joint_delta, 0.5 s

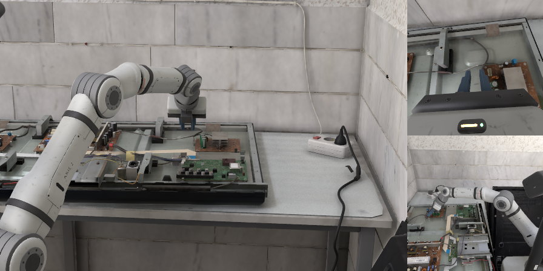R joints -63 40 61 -152 -46 -43, 351 730 95, -4 65 -76, 100 5 -1, 20. Torso joints 301. Camera 544 -1226 670, -7 95 -29, 100 8 1

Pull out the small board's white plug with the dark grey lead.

R534407563546483455540
